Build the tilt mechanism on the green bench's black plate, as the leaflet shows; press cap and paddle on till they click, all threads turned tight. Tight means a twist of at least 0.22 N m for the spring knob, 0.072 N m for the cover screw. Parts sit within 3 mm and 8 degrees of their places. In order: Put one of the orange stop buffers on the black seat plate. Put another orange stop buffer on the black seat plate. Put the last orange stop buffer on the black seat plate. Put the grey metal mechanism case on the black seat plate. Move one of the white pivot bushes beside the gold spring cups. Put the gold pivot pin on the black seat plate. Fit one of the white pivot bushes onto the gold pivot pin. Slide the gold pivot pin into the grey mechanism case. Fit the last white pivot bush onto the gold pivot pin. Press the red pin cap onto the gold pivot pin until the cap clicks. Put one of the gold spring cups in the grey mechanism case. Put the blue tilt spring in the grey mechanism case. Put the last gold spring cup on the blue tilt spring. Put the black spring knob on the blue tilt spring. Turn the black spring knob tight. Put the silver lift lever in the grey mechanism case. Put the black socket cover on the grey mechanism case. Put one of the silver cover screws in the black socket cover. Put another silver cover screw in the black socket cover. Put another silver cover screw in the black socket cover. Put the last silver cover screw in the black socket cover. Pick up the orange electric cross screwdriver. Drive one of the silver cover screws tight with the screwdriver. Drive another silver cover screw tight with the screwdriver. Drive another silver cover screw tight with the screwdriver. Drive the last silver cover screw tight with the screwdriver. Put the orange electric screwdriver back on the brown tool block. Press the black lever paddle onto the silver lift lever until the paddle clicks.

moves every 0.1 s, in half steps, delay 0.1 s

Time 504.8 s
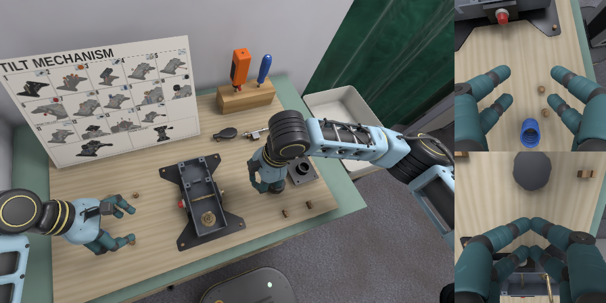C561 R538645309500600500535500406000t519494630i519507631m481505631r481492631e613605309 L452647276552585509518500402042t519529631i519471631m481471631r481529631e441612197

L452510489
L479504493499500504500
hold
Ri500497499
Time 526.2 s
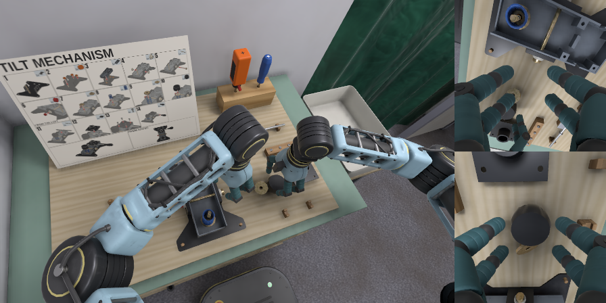C561 R555656314500600500535500406053t519466631i519535631m481534631r481466631e630611305 L515635302500600500435500576035t519526631i519475631m481474631r481526631e462604253

R500500497501500499500
hold
hold
hold
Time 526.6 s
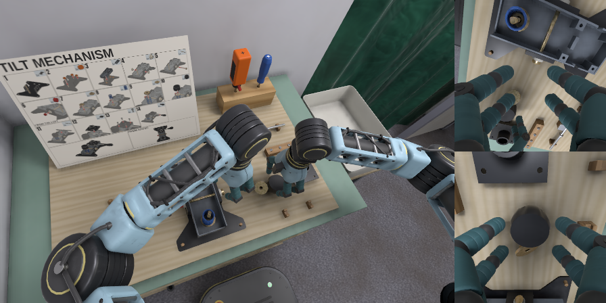C561 R555656314500600500535500406053t519466631i519535631m481534631r481466631e630611305 L515635302500600500435500576035t519526631i519475631m481474631r481526631e462604253

hold
L500500497
R500500497 L497502497
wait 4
R500516497
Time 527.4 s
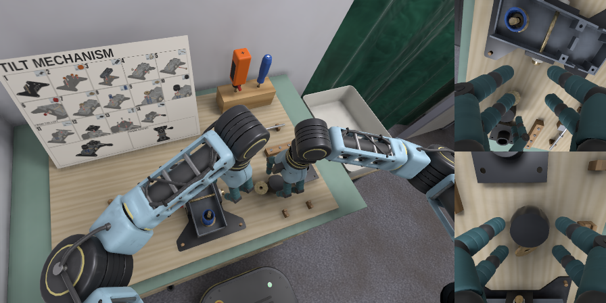C561 R555656314500600500535500406053t519466631i519535631m481534631r481466631e630611305 L515635302500600500435500576035t519526631i519475631m481474631r481526631e462604252

R501534499
R501542499
R501538499
R500524497
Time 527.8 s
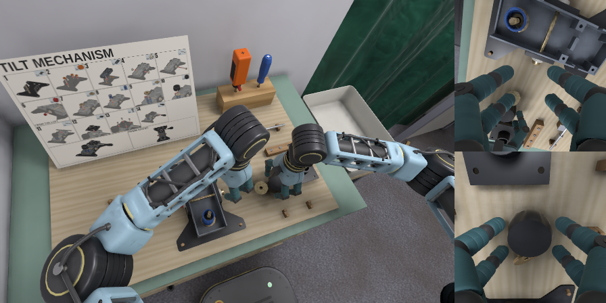C561 R555663314500600500535500406053t519466631i519535631m481534631r481466631e630613304 L515635302500600500435500576035t519526631i519475631m481474631r481526631e462604252

hold
hold
hold
Rt500505500i500490500m500495500r500505500
hold
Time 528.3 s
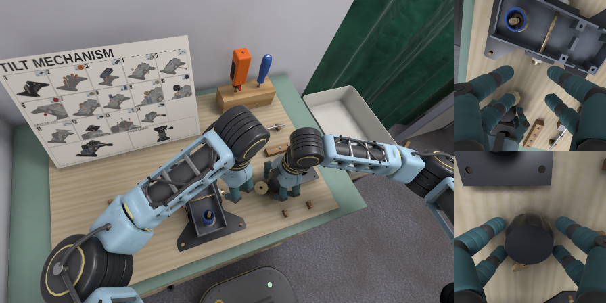C561 R555664314500600500535500406050t519467631i519533631m481534631r481466631e630614304 L515635302500600500435500576035t519526631i519475631m481474631r481526631e462604252

Rt500505500i500495500m500495500r500505500
Rt500505500i500496500m500495500r500505500
Rt500505500m500495500r500505500
Rt500501500m500499500r500502500
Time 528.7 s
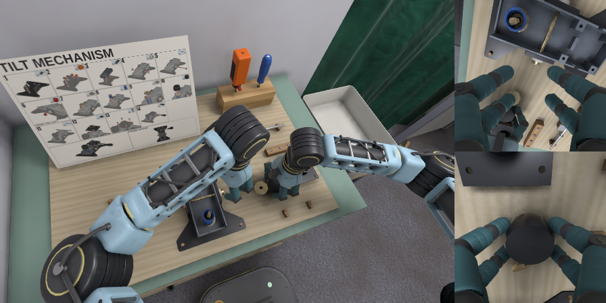C561 R555664314500600500535500406039t519472631i519527631m481528631r481471631e630614304 L515635302500600500435500576035t519526631i519475631m481474631r481526631e462604252

Rt500505499i500489497m500491498r500510498
Rt500511497i500480494m500482495r500518495
Rt500515495i500475491m500477492r500523492
Rt500510497i500484495m500485496r500516495
R503490500t500509498r500515496
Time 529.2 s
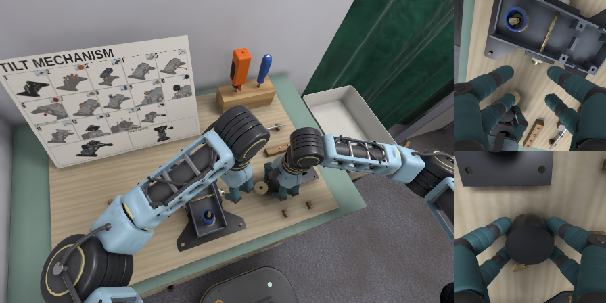C561 R555664314500600500535500406035t519474630i519525631m481526631r481473631e630614304 L515635302500600500435500576035t519526631i519475631m481474631r481526631e462604252

R506472500
R510456501
R510448501
R508458500t500510498i500483495m500485496r500516496
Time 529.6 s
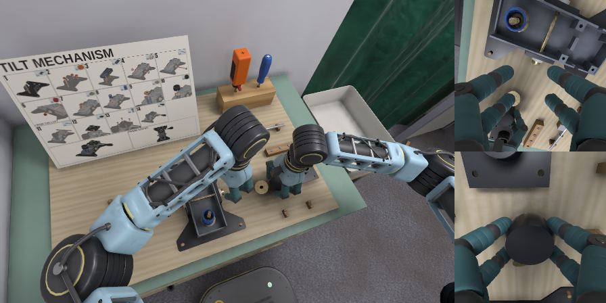C561 R556659314500600500535500406036t519473630i519525631m481526631r481473631e631611304 L515635302500600500435500576035t519526631i519475631m481474631r481526631e462604252

R506474500t499511497i500481494m500482495r500519495
Rt499513497i500478493m500480494r500521494
Rt500514496i500477492m500479493r500522493
hold
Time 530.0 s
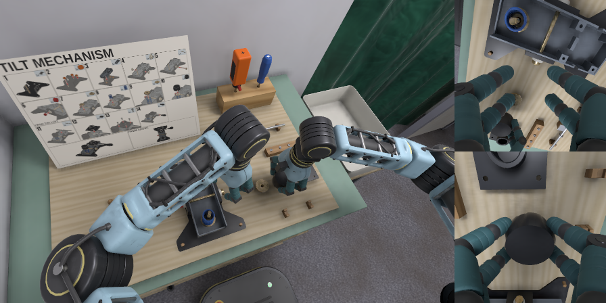C561 R557655315500600500535500406035t519473630i519525631m481526631r481473631e632610305 L515635302500600500435500576035t519526631i519475631m481474631r481526631e462604252

hold
R523484506e521484499 L525516506e511490514
R551470514 L552536516e523476525
R579452523 L582558528e549482541
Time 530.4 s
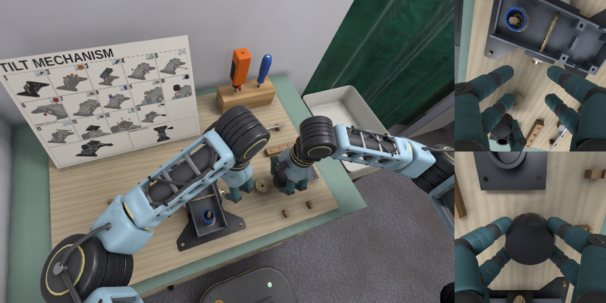C561 R558653315500600500535500406035t519474630i519525631m481526631r481473631e635608304 L517637302500600500435500576035t519526631i519475631m481474631r481526631e463603254

R595446527 L599572537e571500545
R586448524 L609580538
R569458518 L606578535501500499500
R541474510 L589566530
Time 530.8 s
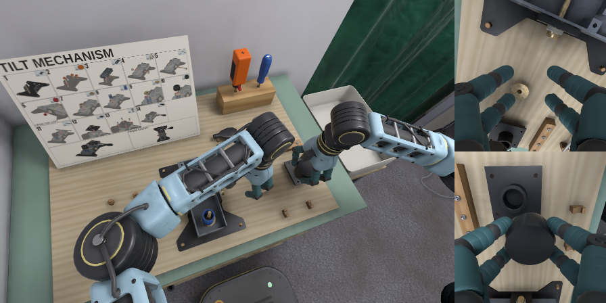C561 R574645320499600500534501406035t519474630i519525631m481526631r481473631e648602301 L534650309499600499435500576035t519526631i519475631m481474631r481526631e477604262

L569550524
L541530513
L518514504
hold
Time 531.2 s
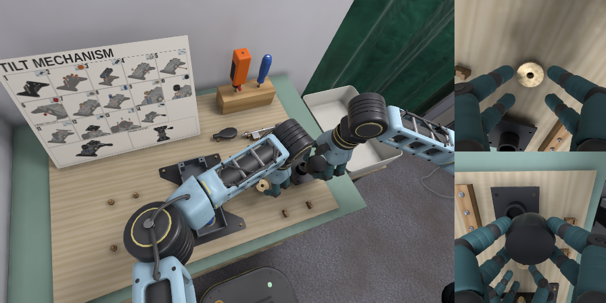C561 R577643321500600500535500406035t519474630i519525631m481526631r481473631e649602300 L545658313500600500435500576035t519526631i519475631m481474631r481526631e486606265

hold
hold
hold
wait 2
L497498497
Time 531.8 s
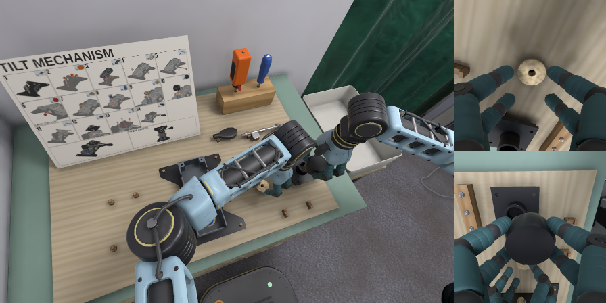C561 R577643321500600500535500406035t519474630i519525631m481526631r481473631e649602300 L545658313500600500435500576035t519526631i519475631m481474631r481526631e486607265

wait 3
L496516499
L493532499
L493538499
L494532497
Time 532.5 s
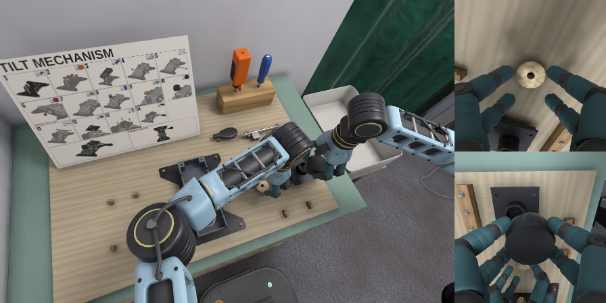C561 R577643321500600500535500406035t519474630i519525631m481526631r481473631e649602300 L544662314500600500435500576035t519526631i519475631m481474631r481526631e486608264

L497526497
L497522497
L499516499
hold
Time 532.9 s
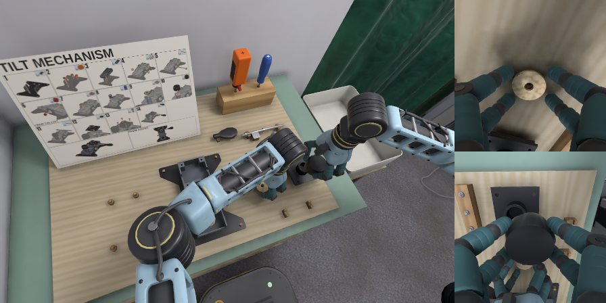C561 R577643321500600500535500406035t519474630i519525631m481526631r481473631e649602300 L544667314500600500435500576035t519526631i519475631m481474631r481526631e486610263

hold
L500502497
hold
hold
Rt499513497i501477492m501479493r501522493 L500500497
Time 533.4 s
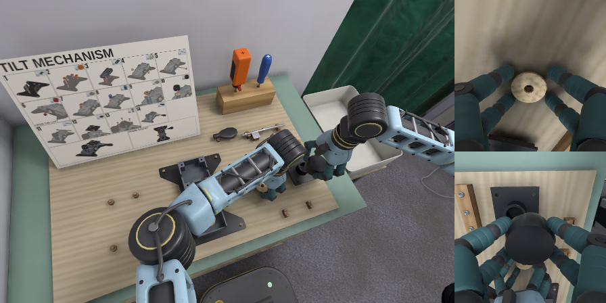C561 R577643321500600500535500406035t519474630i519525631m481526631r481473631e649602300 L544667314500600500435500576035t519526631i519475631m481474631r481526631e486610263

L500498497t500494500i500505500m500506500r500494500
Ri501477492m501479494r501522493 L500496497t500498500i500502500m500502500r500498500
Ri501477492m501479494r501522493 Lt500495499i500507498m500508498r500492498
Ri501477492m501479494r501522493 Lt500493498i500511497m500511497r500489497
Ri501477492m501479493r501522493
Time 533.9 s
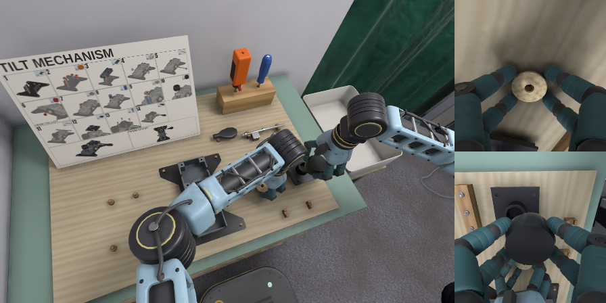C561 R577643321500600500535500406035t519473630i519525631m481526631r481473631e649602300 L544666314500600500435500576026t519521631i519479630m481479630r481521630e486610263

Ri501477492m501479493r501522493 Lt500497501i500497501m500499501r500502501
Ri501477492m501479493r501522493 Lt500500501i500500501m500501500r500499500
Ri501477492m501479493r501522493 Lt500497499i500506498m500506498r500493498
Ri501477492m501479493r501522493 L499498499i500509497m500508497r500491497
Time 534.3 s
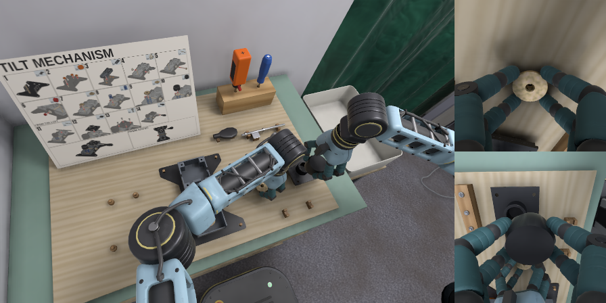C561 R577643321500600500535500406035t519473630i519525631m481526631r481473631e649602300 L544666314500600500435500576022t519518631i519481630m481481630r481519630e486610263

Ri501477492m501479493r501522493 L499488499t500495498i500510497m500509497r500491497
Ri501477492m501479493r501522493 L499474499m500508498r500491498
Ri501477492m501479493r501522493 L499466496t500495499i500508498
Ri501477492m501479493r501522493 L499466496
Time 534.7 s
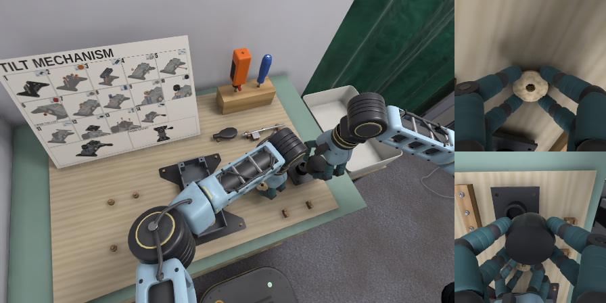C561 R577643321500600500535500406035t519473630i519525631m481526631r481473631e649602300 L544664314500600500435500576018t519518630i519483630m481483630r481517630e486609264

Ri501477492m501479493r501522493 L500474497r500491497
Ri501477492m501479493r501522493 L499486499
Ri501477492m501479493r501522493
Ri501477492m501479493r501522493
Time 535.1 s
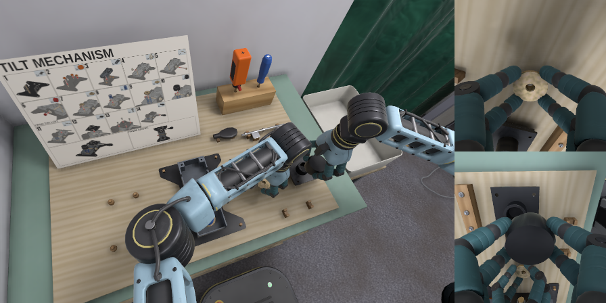C561 R577643321500600500535500406035t519473630i519525631m481526631r481473631e649602300 L544660314500600500435500576018t519517630i519483630m481483630r481517630e485608264

Ri501477492m501479493r501522493
Ri501477492m501479493r501522493 L496498496
Ri501477492m501479493r501522493 L480486483
Ri501477492m501479493r501522493 L459472470
Ri501477492m501479493r501522493 L436456453
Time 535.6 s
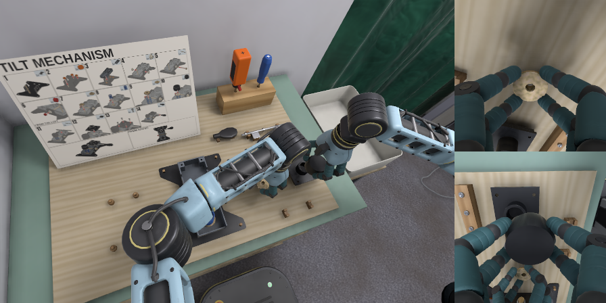C561 R577643321500600500535500406035t519473630i519525631m481526631r481473631e649602300 L541658312500600500435500576018t519517630i519483630m481483630r481517630e482607263

Ri501477492m501479493r501522493 L419444442499500499500e411482465
Ri501477492m501479493r501522493 L408438433
Ri501477492m501479493r501522493 L404434432
Ri501477492m501479493r501522493 L403432431
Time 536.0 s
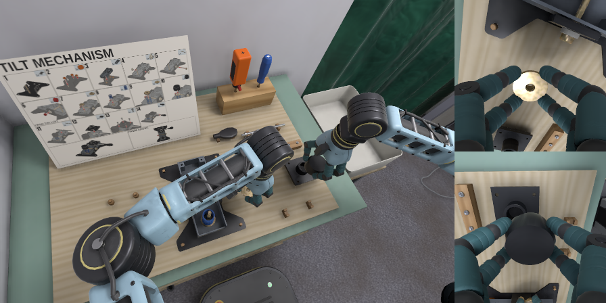C561 R577643321500600500535500406035t519473630i519525631m481526631r481473631e649602300 L526648301501600501435500576018t519517630i519483630m481483630r481517630e465604255

Ri501477492m501479493r501522493 L403434431499500499500e408454433
Ri501477492m501479493r501522493 L404438432e414452428
Ri501477492m501479493r501522493 L412450438496500499500e428462428
Ri501477492m501479493r501522493 L438482455
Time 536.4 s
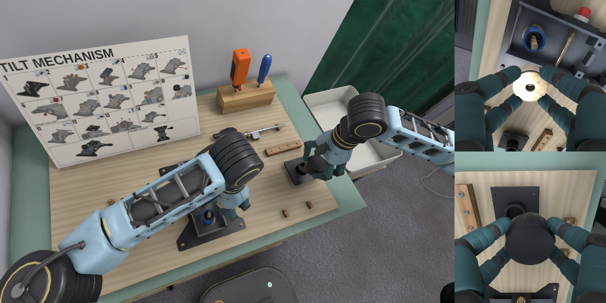C561 R577643321500600500535500406035t519473630i519525631m481526631r481473631e649602300 L510638290502600501435501576018t519517630i519483630m481483630r481517630e450598243

Ri501477492m501479493r501522493 L466516475
Ri501477492m501479493r501522493 L489526489
Ri501477492m501479493r501522493
Ri501477492m501479493r501522493 L500504497
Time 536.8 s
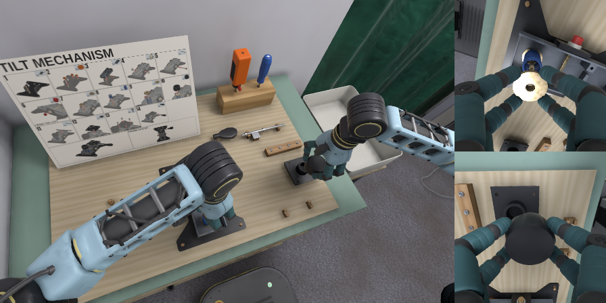C561 R577643321500600500535500406035t519473630i519525631m481526631r481473631e649602300 L506640287502600499435502576018t519517630i519483630m481483630r481517630e447598238

Ri501477492m501479493r501522493
Ri501477492m501479493r501522493
Ri501477492m501479493r501522493
Ri501477492m501479493r501522493 L499504499
Ri501477492m502479493r501522493 L499508499
Ri501477492m502479493r502522493 L499512499
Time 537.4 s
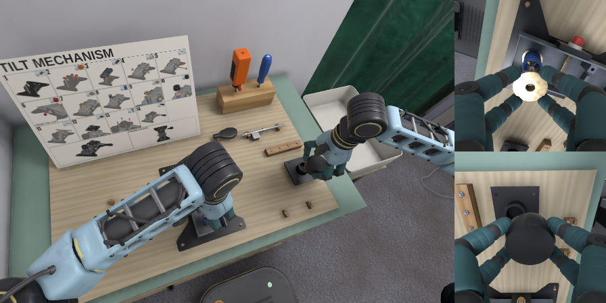C561 R577643321500600500535500406035t519473630i519525631m481526631r481473631e649602300 L506641287502600499435502576018t519517630i519483630m481483630r481517630e447599238

Ri501477492m502479493r502522493 L499514499
Ri502477492m502479493r502522493 L500516500
Ri502477492m502479493r502522493 L501516499
Ri502477492m502479493r502522493 L501520499
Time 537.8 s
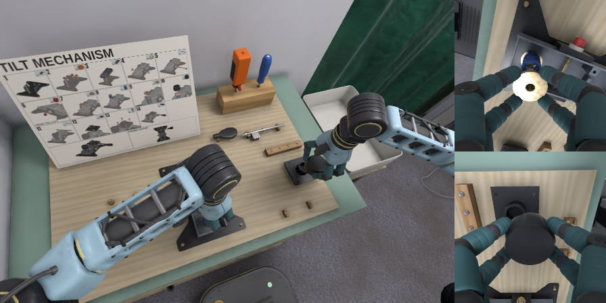C561 R577643321500600500535500406035t519473630i519525631m481526631r481473631e649602300 L505644287502600499435502576018t519517630i519483630m481483630r481517630e447600238

Ri502477492m502479493r502522493 L500528497
Ri502477492m502479493r502522493 L500536497
Ri502477492m502479493r502522493 L500540497
Ri502477492m502479493r502522493 L500530497
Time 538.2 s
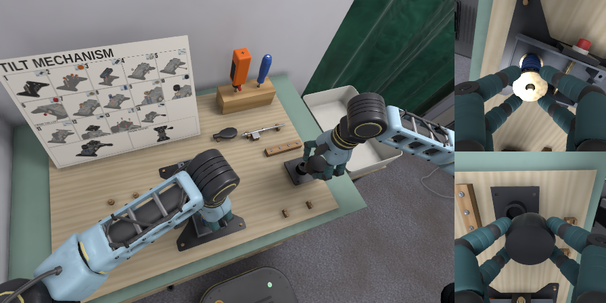C561 R577643321500600500535500406035t519473630i519525631m481526631r481473631e649602300 L506649287502600499435502576018t519517630i519483630m481483630r481517630e448602237

Ri502477492m502479493r502522493 Lt499497499i501507498m501506499r501493498
Ri502477492m502479493r502522493 Lt500499499i500502499m500502499r500498499
Ri502477492m502479493r502522493 Lt500501500i500499500m500499500r500501500
Ri502477492m502479493r502522493 Lt500503500i500497500m500497500r500503500
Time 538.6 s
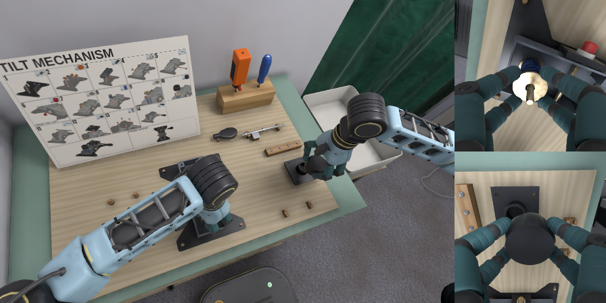C561 R577643321500600500535500406035t519473630i519525631m481526631r481473631e649602300 L506652287502600499435502576020t519518630i519482630m481482630r481517630e448603237

Ri502477492m502479493r502522493 Lt500505500i500495500m500495500r500505500
Ri502477492m502479493r502522493 Lt500507500i500494500m500494500r500507500
Ri502477492m502479493r502522493
Ri502477492m502479493r502522493 Lt500502501i500497501
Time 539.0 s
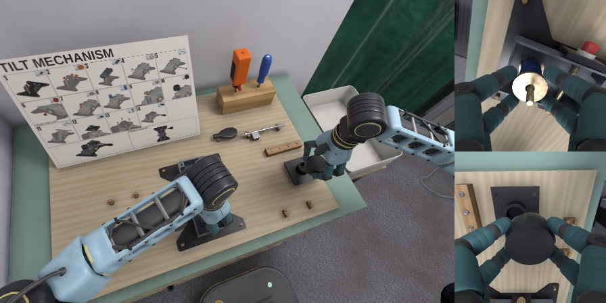C561 R577643321500600500535500406035t519473630i519525631m481526631r481473631e649602300 L506652287502600499435502576031t519524630i519477630m481477631r481523631e448603237

Ri502477492m502479493r502522493
Ri502477492m502479493r502522493
Ri502477492m502479493r502522493
Ri502477492m502479493r502522493
Ri502477492m502479493r502522493
Ri502477492m502479493r502522493
R496496496500498500500i502477492m502479493r502522493 L500496497
R473496484500492500500i502477492m502479493r502522493 L500474497
R443494472499484501500i502477492m502479493r502522493 L499448499
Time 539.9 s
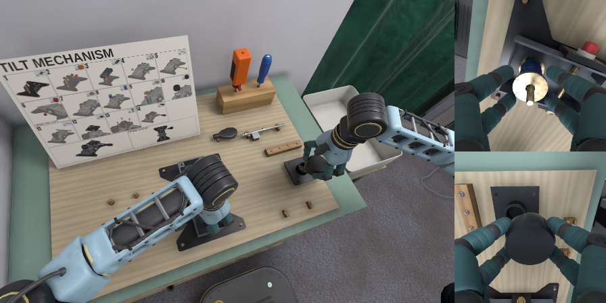C561 R576642321500600500536500407035t519473630i519525631m481526631r481473631e648602301 L506651287502600499435502576034t519525631i519475631m481475631r481525631e447603237

R408492453499474501500i502477492m502479493r502522493e422506535 L489432503
R384490443499468501500i502477492m502479493r502522493e398494542 L473432507
R370490435500464500500i502477492m502479493r502522493e383490541 L436446515
R366488433501462501500i502477492m502479493r502522493e374474535 L402462524
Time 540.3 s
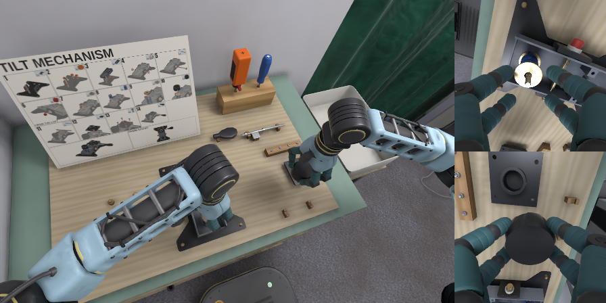C561 R561641313500600499549499413035t519473630i519525631m481526631r481473631e632602307 L503640288502600499435502576034t519525631i519475631m481475631r481525631e446598236

R364488432500462503500i502477492m502479493r502522493e371476524 L376472534
R364488432500462503500i502477492m502479493r502522493e364478511 L364476537
R366488431499462501500i502477492m502479493r502522493e359486497 L363478538
R367488432500462503500i502477492m502479493r502522493e360488484 L368480535
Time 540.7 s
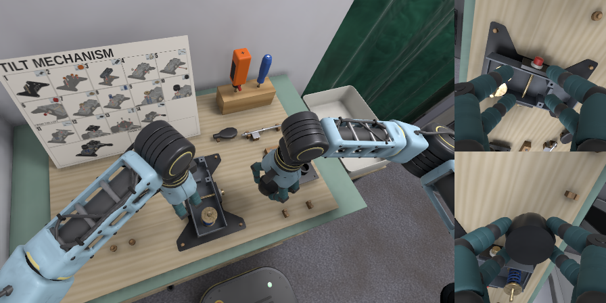C561 R537640302500600499568499427035t519473630i519525631m481526631r481473631e608598310 L481635294503600498435503576034t519525631i519475631m481475631r481525631e442595229

R369488433500462503500i502477492m502479493r502522493e369486473 L391482530
R377490436500464503500i502477492m502479493r502522493e376484463 L417486521
R397492445500470503500i502477492m502479493r502522493e397482462 L452490514
R421492457501478504500i502477492m502479493r502522493e424488466
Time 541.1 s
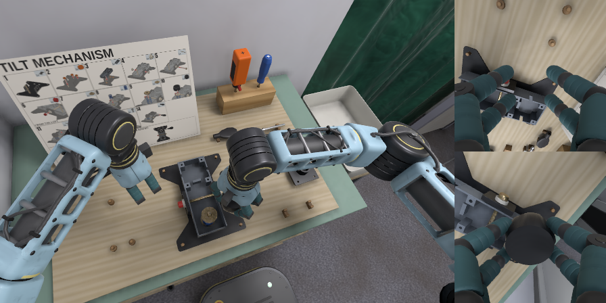C561 R514638290501600499583499444035t519473630i519525631m481526631r481473631e586595304 L462633299503600498435503576034t519525631i519475631m481475631r481525631e441593227

R455494474501486504500i502477492m502479493r502522493
Ri502477492m502479493r502522493
Ri502477492m502479493r502522493 L504498499
R501498499499500501500i502477492m502479493r502522493
